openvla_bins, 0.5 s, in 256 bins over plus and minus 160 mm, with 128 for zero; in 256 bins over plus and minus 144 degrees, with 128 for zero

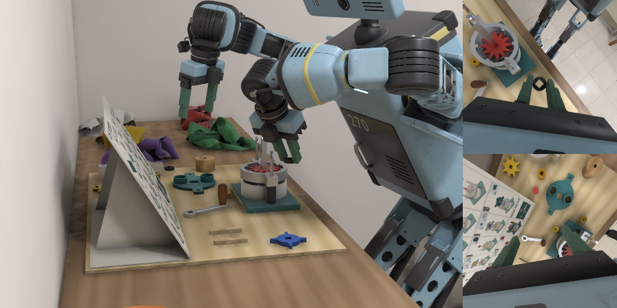R -84 -106 1607, -16 92 36, 60 -20 78, 86. L 130 4 1493, 32 74 59, 79 14 -60, 27. Base. Camera 536, -1 -97 -25

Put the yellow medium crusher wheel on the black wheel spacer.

20 104 161 131 99 129 198 94 66 204 128 132 129 1 128 128 128
